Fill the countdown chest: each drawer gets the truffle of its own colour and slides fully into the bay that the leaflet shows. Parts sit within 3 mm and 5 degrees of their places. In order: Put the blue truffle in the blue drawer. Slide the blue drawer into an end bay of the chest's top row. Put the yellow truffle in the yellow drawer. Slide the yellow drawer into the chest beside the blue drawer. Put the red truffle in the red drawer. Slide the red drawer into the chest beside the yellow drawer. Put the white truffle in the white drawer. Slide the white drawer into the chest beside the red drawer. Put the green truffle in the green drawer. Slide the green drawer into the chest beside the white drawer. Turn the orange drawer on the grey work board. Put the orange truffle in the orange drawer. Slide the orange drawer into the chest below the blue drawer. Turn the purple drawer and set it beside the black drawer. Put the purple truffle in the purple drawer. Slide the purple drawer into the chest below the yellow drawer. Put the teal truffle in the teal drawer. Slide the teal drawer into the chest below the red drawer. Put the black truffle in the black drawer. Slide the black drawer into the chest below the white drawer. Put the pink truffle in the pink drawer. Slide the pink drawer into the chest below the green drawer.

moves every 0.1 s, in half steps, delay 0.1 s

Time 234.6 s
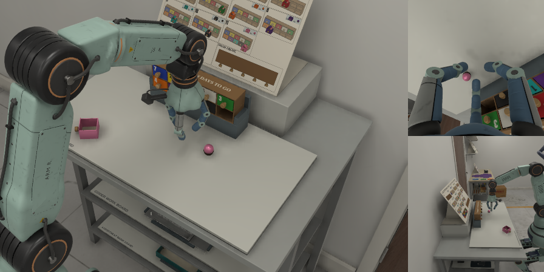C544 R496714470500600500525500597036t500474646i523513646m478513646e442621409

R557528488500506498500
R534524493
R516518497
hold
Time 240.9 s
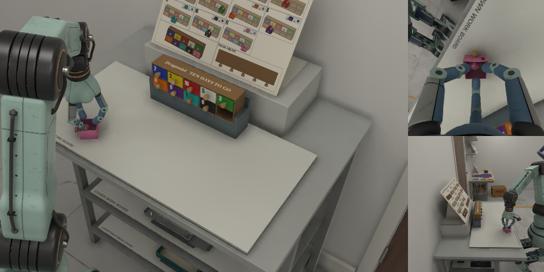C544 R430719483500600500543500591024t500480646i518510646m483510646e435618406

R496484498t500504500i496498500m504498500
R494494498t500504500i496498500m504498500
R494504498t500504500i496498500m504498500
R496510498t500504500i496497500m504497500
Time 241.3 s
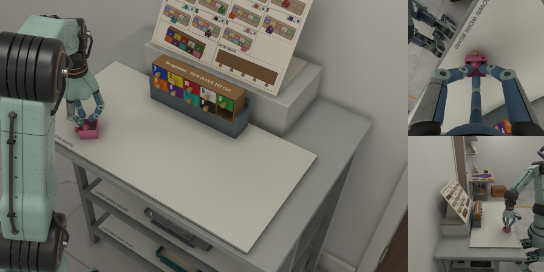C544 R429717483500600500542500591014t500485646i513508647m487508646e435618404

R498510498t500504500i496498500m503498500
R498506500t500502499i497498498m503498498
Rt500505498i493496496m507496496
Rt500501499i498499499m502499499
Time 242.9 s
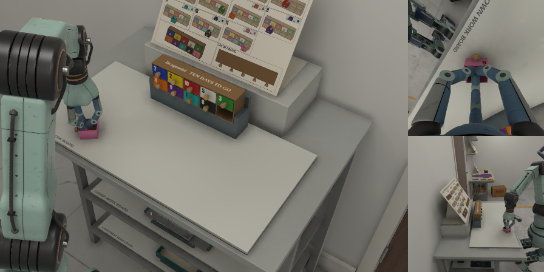C544 R428721482500600500543500590002t500490647i508503645m492504646e435618406

R506506502m499501501
R508504502
Ri501504502
R502504502
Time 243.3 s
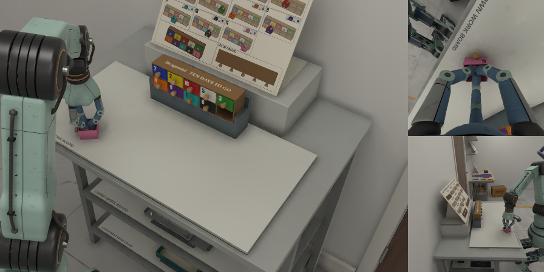C544 R429721483500600500543500590004t500490647i509503646m491505647e435618406

R500490502i500501501
R500478500
R500482500i500499500
Ri499499499
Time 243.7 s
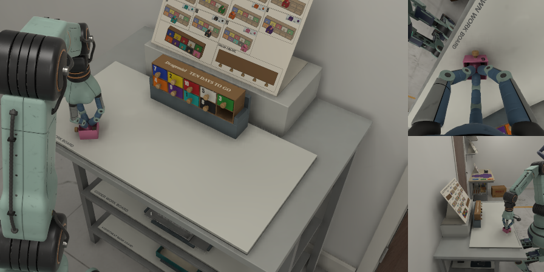C544 R430720483500600500543500590005t500490647i509506648m491505647e435618405

hold
hold
R500494500t500494500i505502500m496502500
R500488500t500485500i513507500m488507500
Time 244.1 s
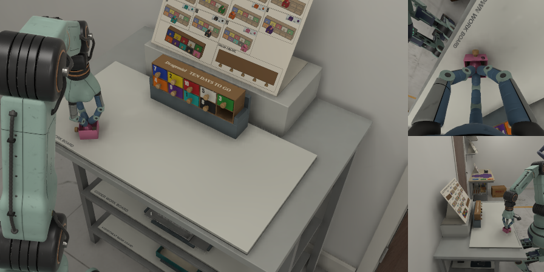C544 R430719483500600500543500591004t500490647i508505647m491505647e435618405

R494490500502510496500
R488494500502526490500
R478494497505548482500m496502500
R468494497509568474500
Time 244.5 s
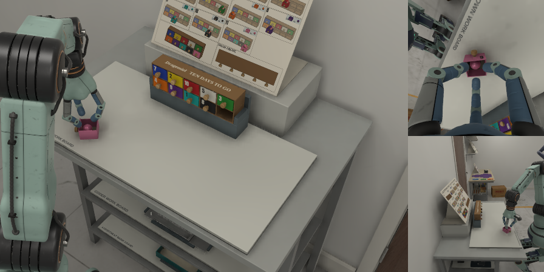C544 R428717483505600501555496584031t500476647i520512647m480512647e435618404

R464496497515578471500
R462500496519580471500
R464508497523574473500
R468518497523566477500
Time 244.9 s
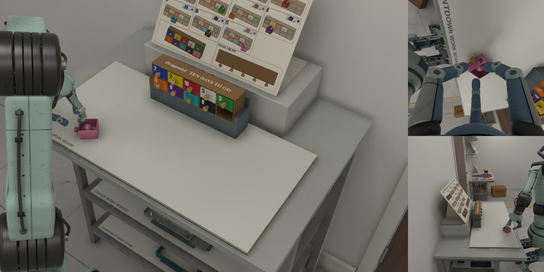C544 R421716482529596503587472540033t500475647i521512647m479512647e434618407

R480528497519546485500
R490532500510524492500
R496522500504508496500
hold
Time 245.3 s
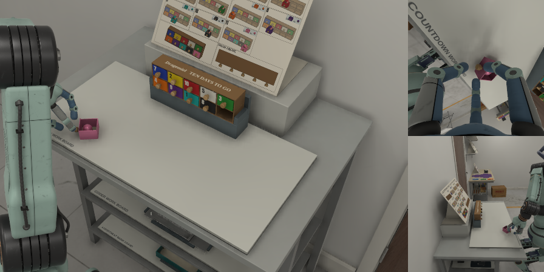C544 R418722482540591504591459510033t500475647i521512647m479512647e430620414

hold
hold
hold
R508512500t500505500i495497500m505497500
R514522501
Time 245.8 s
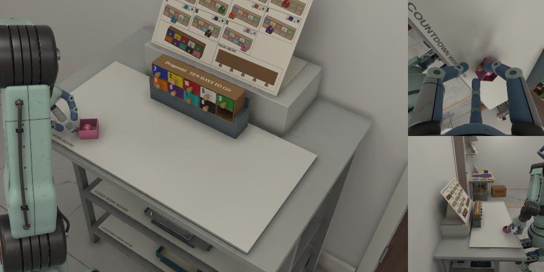C544 R418722482541591504591459509033t500475647i521512647m479512647e430620414

R512522502t500505500i495497500m505497500
R506516500t500505500i495497500m505497500
R504510500t500505500i495497500m505497500
Rt500505500i495497499m505497499
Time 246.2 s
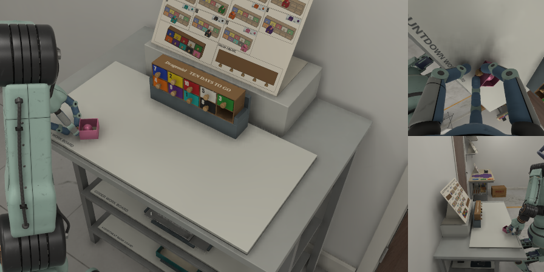C544 R420726482541591504591459510020t500482646i516509647m484509647e429621416

Rt500504500i495497499m506497499
R502502500t500504500i499500499m501500499
Rt500504500
Rt500504500
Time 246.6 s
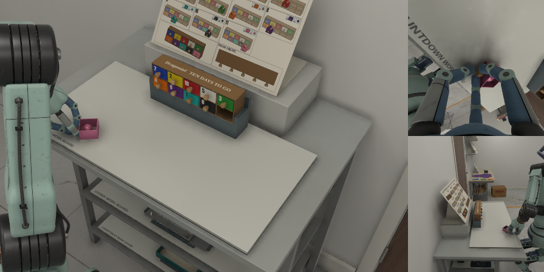C544 R420727482541591504591459510011t500488646i513507647m487507647e429621416

Rt500504500i499500500
Rt500504500
Rt500501500i499500500
Rt500502498i495498497m505497497
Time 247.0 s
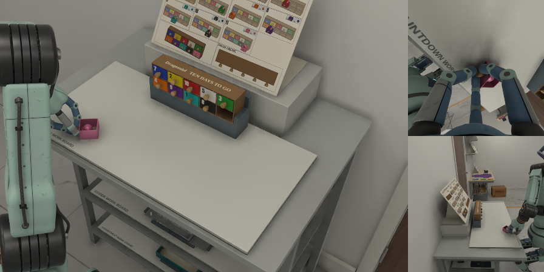C544 R420727482541591504591459510009t500494646i514507647m487507647e429621416

Rt500505497i490495495m510495495
Rt500506496i489494494m512494494
Rm511495495
hold
R500498500i489496495
R500494500
R500490500
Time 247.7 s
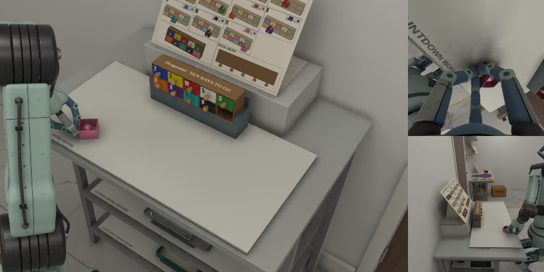C544 R420727482541591504591459510005t500495644i513506646m488505646e429621416

R504478500
R512466498500496500500t500504498
R536456491500488500500
R565450485500482500500
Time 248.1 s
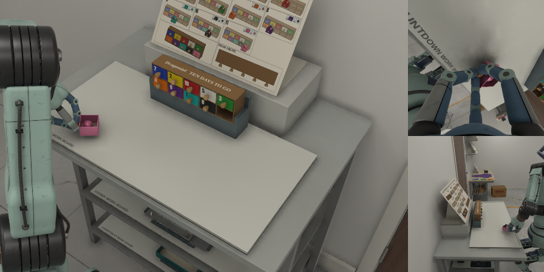C544 R421723482541591505591459510005t500495644i512506646m488505646e431620413

R591462478500474498500
R607478476500468496500
R613490475500466496500
R617496475500466496500
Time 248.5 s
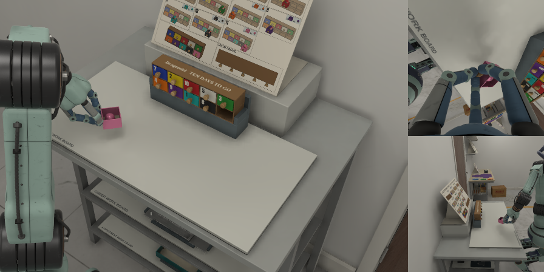C544 R440714478539591512587459527005t500495645i512506646m488505646e437617396

R617498475500466496500
R615498475500466496500
R617498473502466496500
R617498473502466498500
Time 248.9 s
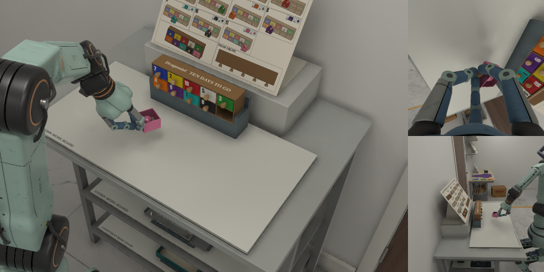C544 R465714473535591522577458549005t500495645i512505646m488505646e432616383

R615498477500466496500
R613498481500468496500i489497495
R613498487500470496500m511497495
R608500494500474496500
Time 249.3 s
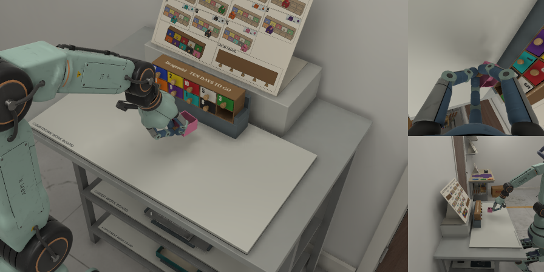C544 R489713469528590532562457566005t500495645i512506646m488505646e425615388

R586500505500482496500m511497494
R553500514500490498500
R526500511500496498500
R508502504
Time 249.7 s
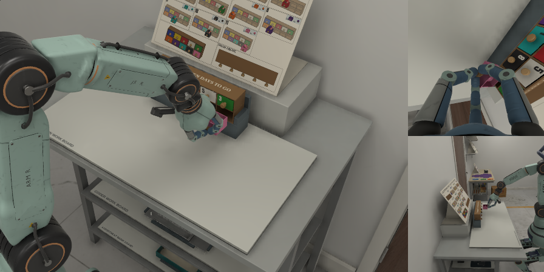C544 R507713470524590536551457574005t500495645i512506646m488505646e431617399

hold
hold
hold
R506500506502498500500i489496494
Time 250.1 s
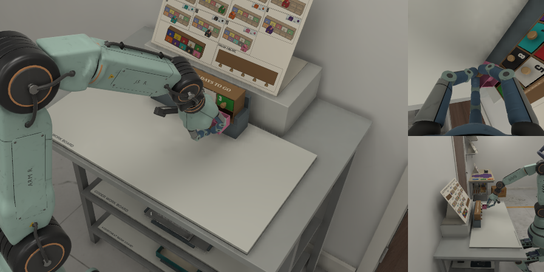C544 R508713470525590536550456574005t500495645i512506646m488505646e432617399

R511502514502496502500
R515502521
R517500525
R519500529
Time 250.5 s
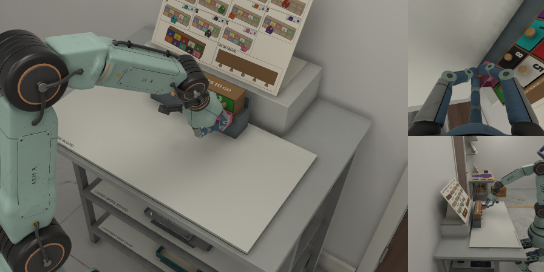C544 R511713474523590537550456575005t500495645i512506646m488505646e435617401

R519500531
R515502527
R511502518m512497494
R506502508i489497494
